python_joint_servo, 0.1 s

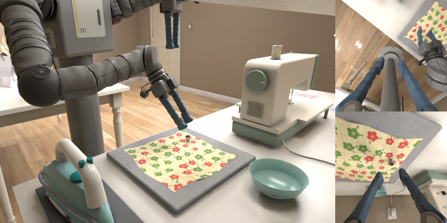R joints 45 33 -69 115 57 -108 106, 540 -111 94, 55 -1 -84, 2 100 0, 44. L joints 112 29 -99 112 -103 102 -130, 432 66 338, 0 0 -100, 0 -100 0, 38. Camera 754 -794 386, -35 87 -34, 93 37 -1
right.servo_j([0.792, 0.572, -1.199, 2.007, 1.000, -1.889, 1.845])
right.gripper.move(0.044)
left.servo_j([1.960, 0.501, -1.728, 1.963, -1.793, 1.777, -2.275])
left.gripper.move(0.038)

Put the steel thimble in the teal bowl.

right.servo_j([0.785, 0.568, -1.209, 2.000, 0.962, -1.857, 1.825])
left.servo_j([1.959, 0.501, -1.727, 1.963, -1.793, 1.777, -2.275])
